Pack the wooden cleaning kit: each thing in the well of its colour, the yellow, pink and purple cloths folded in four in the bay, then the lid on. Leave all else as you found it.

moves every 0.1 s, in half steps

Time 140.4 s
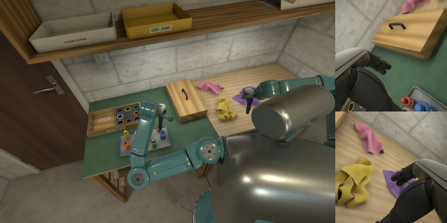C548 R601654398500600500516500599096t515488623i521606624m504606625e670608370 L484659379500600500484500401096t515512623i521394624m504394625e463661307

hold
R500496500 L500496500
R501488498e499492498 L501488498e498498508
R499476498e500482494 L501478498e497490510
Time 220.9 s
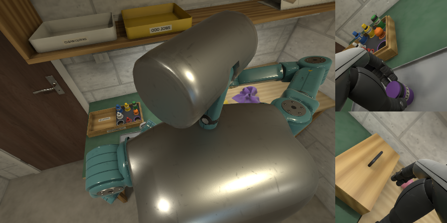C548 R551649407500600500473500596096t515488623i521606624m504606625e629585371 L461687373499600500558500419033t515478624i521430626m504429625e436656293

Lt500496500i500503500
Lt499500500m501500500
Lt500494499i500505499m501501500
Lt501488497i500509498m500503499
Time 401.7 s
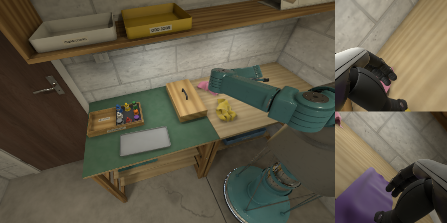C548 R703687410486587548477450584041t515519624i521574625m504574625e777619370 L610667445500600501502501400039t515480624i521426626m504426626e551599381

R510510463530498506500
R509514467528498505500
R508516471527500507500e483532479
R505518472529500508500
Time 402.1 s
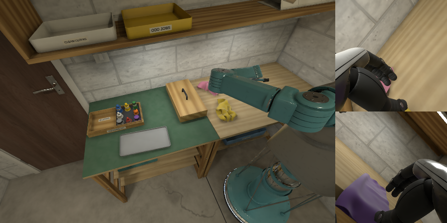C548 R704690404482574565480433571041t515519624i521574625m504574625e775625364 L610667445500600501502501400039t515480624i521426626m504426626e551599381

R505520474529500508500
R507522475527500507500
R506524479525500507500
R504526485523500506500
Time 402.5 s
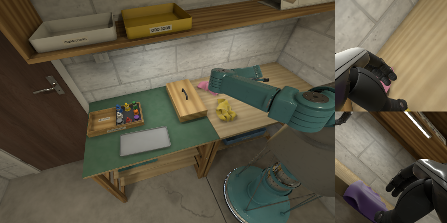C548 R705694400478558578484419556041t515519624i521574625m504574625e770633358 L610667445500600501502501400039t515480624i521426626m504426626e551599381

R502528492521502506500
R501528496519502505500
R501524498517500505500
R500516500512500503500
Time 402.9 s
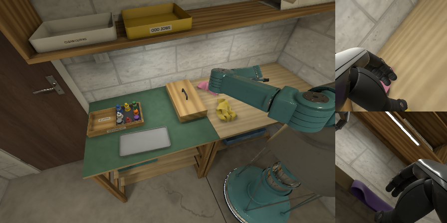C548 R706699399476545586488411544041t515519624i521574625m504574625e762641355 L610667445500600501502501400039t515480624i521426626m504426626e551599381

R500510500506500502500
hold
hold
hold
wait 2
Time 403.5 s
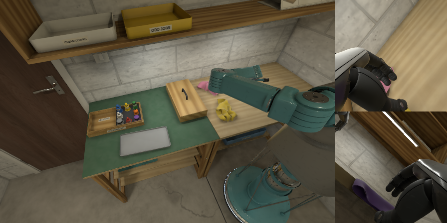C548 R706699399475544586488410542041t515519624i521574625m504574625e761642355 L610667445500600501502501400039t515480624i521426626m504426626e551599381

R499502504
R500506508502500501500
R498510514504500501500
R497510518506500502500
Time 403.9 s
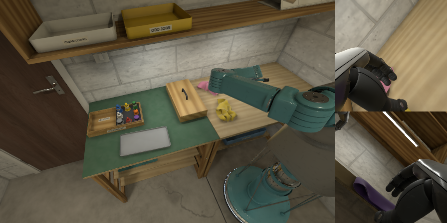C548 R705701401475543587488410541041t515519624i521574625m504574625e759643355 L610667445500600501502501400039t515480624i521426626m504426626e551599381

R495506519
R495504519
R495502519
R495500519t500502500i500498500m500498500
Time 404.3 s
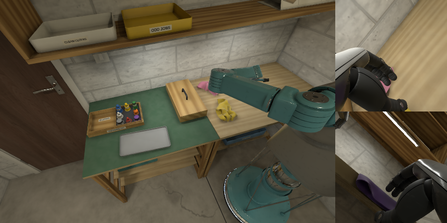C548 R704702405475541588489409540041t515519624i521574625m504574625e758645357 L610667445500600501502501400039t515480624i521426626m504426626e551599381

R495498519t500505499m500499500
R495498517t500502500i500499500m500498500
R497494510t500505499i500498500
R499488502t500510498i500494499m500497499
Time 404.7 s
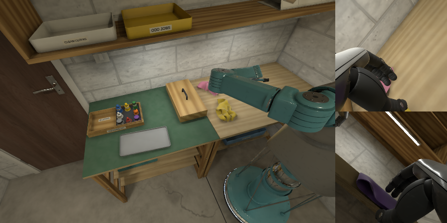C548 R703701408475541588489409540035t515522624i521573625m504573625e758644358 L610667445500600501502501400039t515480624i521426626m504426626e551599381

R501488496t500503500i500496500m500496500
R504490493t500502500i500498500m500499500
R502490492t501508498i500494499m500496499
R502490492t500501501i500497501m500497501
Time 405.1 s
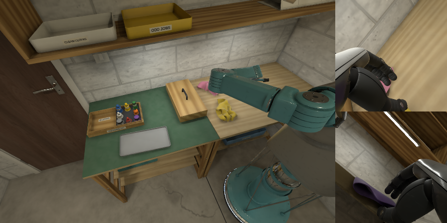C548 R704699407475541588489409540025t515528623i521568625m504570625e760643358 L610667445500600501502501400039t515480624i521426626m504426626e551599381

R502490494t500500501i500499500m500499500
R501492498t500504500i500497500m500498500
R499496502t500501501i500498500m500496500
R498500506t500503499i500497500m500498500
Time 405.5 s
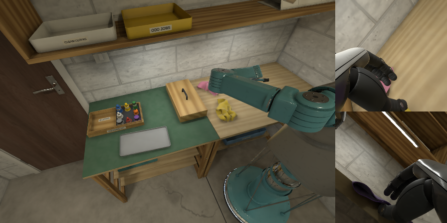C548 R704697406475541588489409540018t516532624i521564625m504566625e761642358 L610667445500600501502501400039t515480624i521426626m504426626e551599381

R498500508t501510497i500492498m500496499
Rt499500500i500501500m499500500
Rt500505499i500497499m500498500
Rt499493502i500504501m500500501
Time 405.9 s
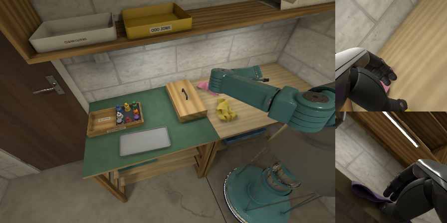C548 R704697407475541588489409540012t516535623i521561624m504564625e761642358 L610667445500600501502501400039t515480624i521426626m504426626e551599381

Ri500502501
hold
hold
hold
R500502500t500504500i500496500m500496500
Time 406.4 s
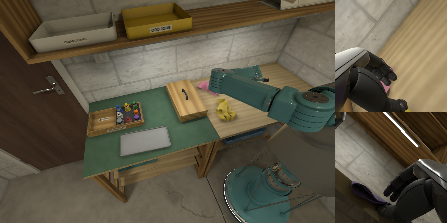C548 R704697407475541588489409540018t515531624i521563625m504564625e761642358 L610667445500600501502501400039t515480624i521426626m504426626e551599381

R501502498t500505500i500495500m500495500
R501502498502500499500t500501500i500499500m500499500
R501504496t501506498i500496498m500498499
Rt500501500i500499500m500498500
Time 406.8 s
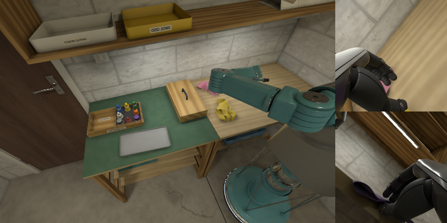C548 R704697407475540588488409539011t515534624i521560625m504561625e760643358 L610667445500600501502501400039t515480624i521426626m504426626e551599381

R501502498t500505499i500496499m500498499
Rt501510497i500493498m500496499
Rt500501501i500498501m500496501
Rt500500501i500499501m500497501
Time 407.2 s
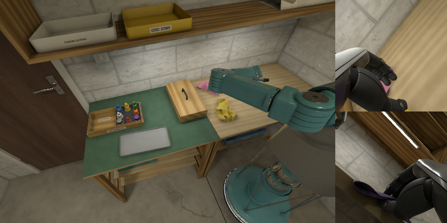C548 R704698407475540588488409539001t516540623i521555624m504557625e760643358 L610667445500600501502501400039t515480624i521426626m504426626e551599381

Rt499494502i500498501m500496501
Ri500495500m500494500
Ri500495500
Ri500495500m500494500
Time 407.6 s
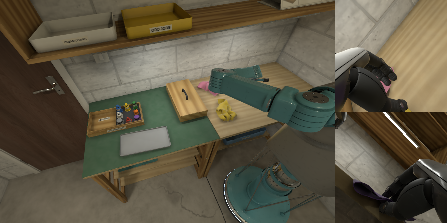C548 R704698407475540588488409539003t515534625i521552626m504551626e760643358 L610667445500600501502501400039t515480624i521426626m504426626e551599381

Rt500503499i500495499m500497499
Rt501513496i499493497m500496497
Rt502522493i498488495m501493496
Rt503527490i498484493m501491495
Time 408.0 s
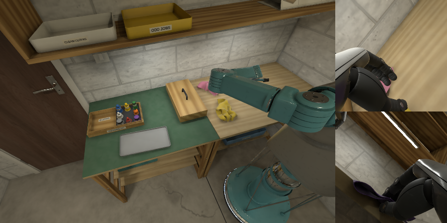C548 R704697407475540588488408538000t515536624i521551626m504551626e760643358 L610667445500600501502501400039t515480624i521426626m504426626e551599381

hold
hold
Ri499483492m500490495
Rt503525490
hold
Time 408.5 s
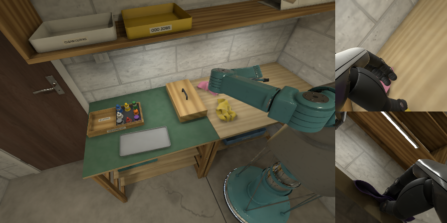C548 R704697407475540588489408538000t515537625i521551626m503551626e760643358 L610667445500600501502501400039t515480624i521426626m504426626e551599381

hold
hold
R500498500494500498500 L501498498
R499492504490500497500 L499498496
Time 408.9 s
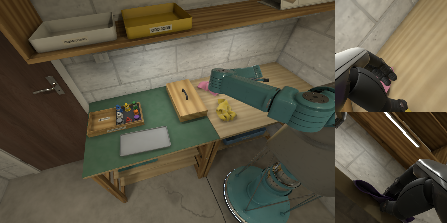C548 R704697407476542587488409541000t515537624i521550626m503551626e761642358 L610667445500600501502501400039t515480624i521426626m504426626e551599381

R500486506486500498500 L497496495
R497480510484500498500 L497494495
R495478511485500496500m502491495 L498494493
R494478515485500496500 L498494493
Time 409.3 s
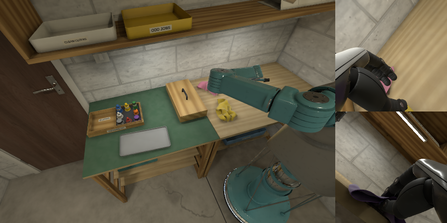C548 R703693409477553582486415551000t516538624i522550626m504549625e766637360 L610665443500600501502501400039t515480624i521426626m504426626e550598381

R496480515481500495500 L497496495
R495480517475500493500 L497496495
R493480519473500493500 L497496495
R492480521473500493500 L497496495
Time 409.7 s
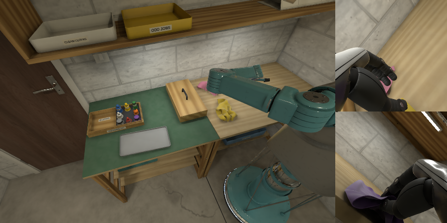C548 R702690412481568571482427566000t516538624i522550626m505549625e772630364 L609664442500600501502501400039t515480624i521426626m504426626e549598380

R492480523471500492500 L497496495
R491480525471500492500 L497496495
R489478524471498492500 L495496495
R489478524471500492500 L495496495
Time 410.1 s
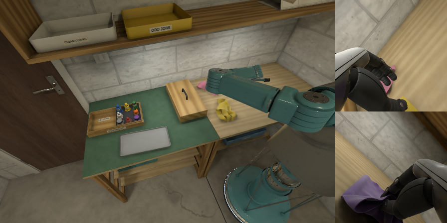C548 R700686417485583554478444580000t516538624i522550626m505549625e775623369 L608664441500600501502501400039t515480624i521426626m504426626e548597379

R489480524471500492500 L497494495
R489480524473500493500 L498494493
R488476528475500493500 L496496493
R485470531479500494500 L496496493
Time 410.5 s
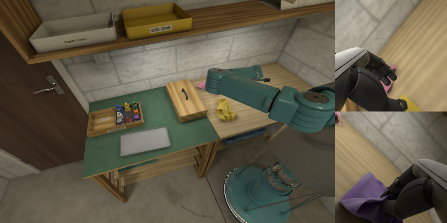C548 R698681422490592537475462589000t516538624i522550626m505549625e776619375 L607663440500600501502501400039t515480624i521426626m504426626e547597378

R481468534481500495500e494488538 L496494493
R479468534481500495500 L498494493
R479466534481500495500 L495494495
R479466534482500497500 L496494493
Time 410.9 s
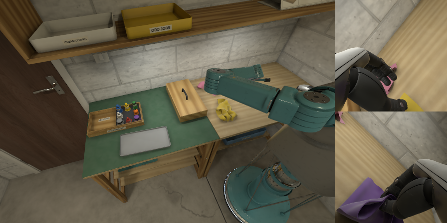C548 R693674429494597524474476593000t516538624i522550626m505549625e774617382 L607661438500600501502501400039t515480624i521426626m504426626e545596377

R479466534483500495500 L496492493
R479468534481500495500 L496494493
R479468534481500495500 L496494493
R478466536483500495500 L496494493498502499500
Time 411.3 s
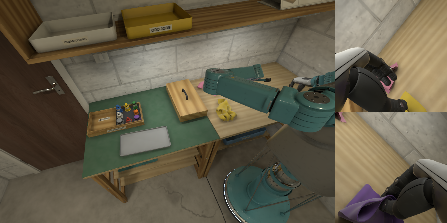C548 R688667436498599510473490596000t516538624i522550626m505549625e769618390 L606660437500600501502501400039t515480624i521426626m504426626e544595376

R477464531485500496500 L496494493498504499500
R476464527488500497500 L495494495500504500500
R477462525492500498500 L497496495500508500500
R475462522 L499496496500512500500
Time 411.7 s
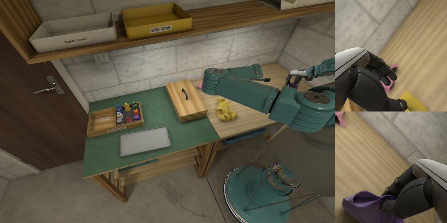C548 R684659441500600502473498596000t516538624i522550626m505549625e763620399 L605659435500600500497500400039t515480624i521426626m504426626e542594374

R476462520 L497496495500512500500
R474462520 L497496495500512500500
R474462520 L499496496500512500500
R474462520498500499500 L497494497500512500500
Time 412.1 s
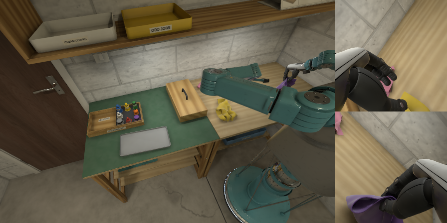C548 R678651445500600502473498596000t516538624i522550626m505549625e756620405 L605658434500600500488500401039t515480624i521426626m504426626e541593373

R474462518 L497494497500512500500
R476460520 L497496497500512500500
R476460520 L499496496498512499500e495486497
R474462520498500499500e466484532 L499496498498512499500
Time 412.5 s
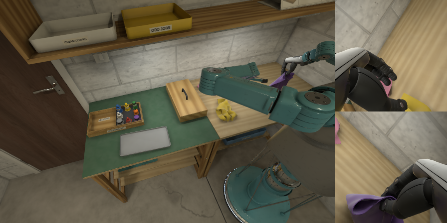C548 R672642449500600501473499596000t516538624i522550626m505549625e748619412 L604657434500600500479500402039t515480624i521426626m504426626e539591371

R474462518 L497496497500512500500
R474462520 L497496497500512500500
R474462520 L497496495500512500500
R476462519 L499496498500512500500
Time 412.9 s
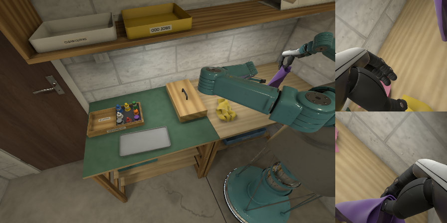C548 R667634454500600500473500596000t516538624i522550626m505549625e741616418 L604656433500600500470500405039t515480624i521426626m504426626e538590370

R482472514 L499496498500508500500
R490484508498500499500 L499498498500504500500
R497494503 L501500498
hold
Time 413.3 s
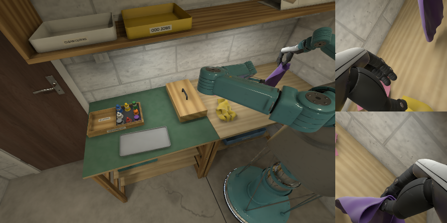C548 R665631455501600499473501596000t516538624i522550626m505549625e737614420 L604655433500600500467500406039t515480624i521426626m504426626e537589369

hold
hold
hold
hold
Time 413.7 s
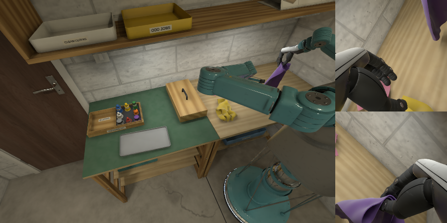C548 R665631455500600499473501596000t516538624i522550626m505549625e737614420 L604655433500600500467500405039t515480624i521426626m504426626e537589369

hold
hold
hold
hold
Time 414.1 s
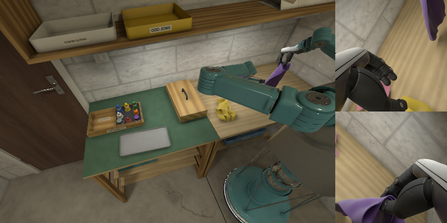C548 R665631455500600499473501596000t516538624i522550626m505549625e737614420 L604655433500600500467500405039t515480624i521426626m504426626e537589369

hold
hold
hold
hold
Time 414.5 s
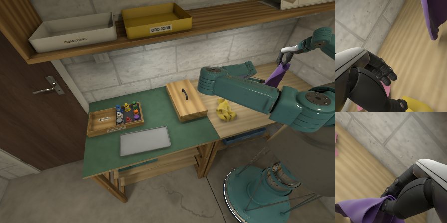C548 R665631455500600499473501596000t516538624i522550626m505549625e737614420 L604655433500600500467500405039t515480624i521426626m504426626e537589369

hold
hold
hold
hold
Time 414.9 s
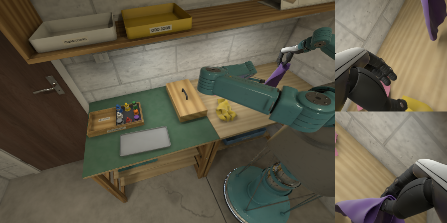C548 R665631455500600499473501596000t516538624i522550626m505549625e737614420 L604655433500600500467500405039t515480624i521426626m504426626e537589369

hold
hold
hold
hold
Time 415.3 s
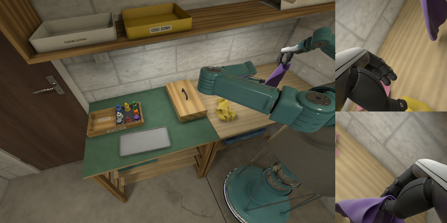C548 R665631455500600499473501596000t516538624i522550626m505549625e737614420 L604655433500600500467500405039t515480624i521426626m504426626e537589369

hold
hold
hold
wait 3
R496492499
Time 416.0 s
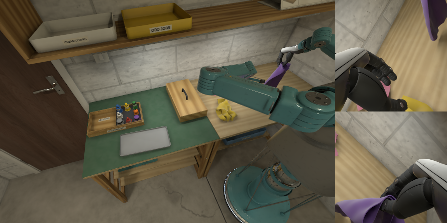C548 R665631455501600499473501596000t516538624i522550626m505549625e737614420 L604655433500600500467500405039t515480624i521426626m504426626e537589369

R493484496
R489478493
R488472493
R488468493502500501500e490474514 L500500500500502500500
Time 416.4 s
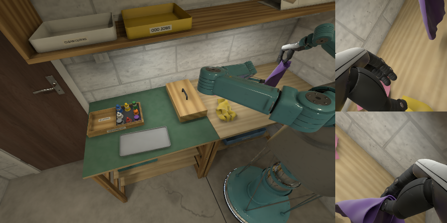C548 R662625454500600500473500596000t516538624i522550626m505549625e734612422 L604655433500600500467500406039t515480624i521426626m504426626e537589369

R486468492e493462517
R486468492e495456517
R488470493e496460514
R491478494499500502500e500468508
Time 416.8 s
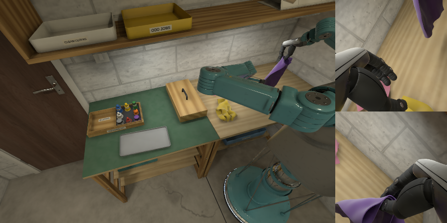C548 R660619452500600501473499596000t516538624i522550626m505549625e732604425 L603655433500600500467500406039t515480624i521426626m504426626e537589369

R495486497e501480504
Re501490502
hold
R500500500
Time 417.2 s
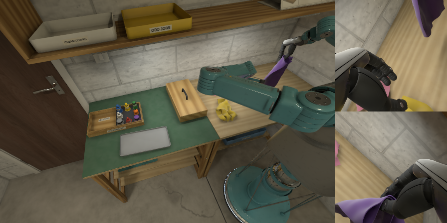C548 R659618452500600500473500596000t516538624i522550626m505549625e733601426 L604656433500600500467500406039t515480624i521426626m504426626e537589369

hold
hold
B500501500
B500505500
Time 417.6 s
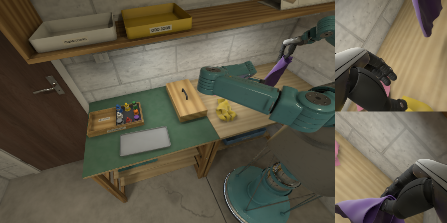C548 R659618452499600500473500596000t516538624i522550626m505549625e732601426 L603655433500600500467500406039t515480624i521426626m504426626e537589369

B500510500
B500514500
B500518500
B500522500
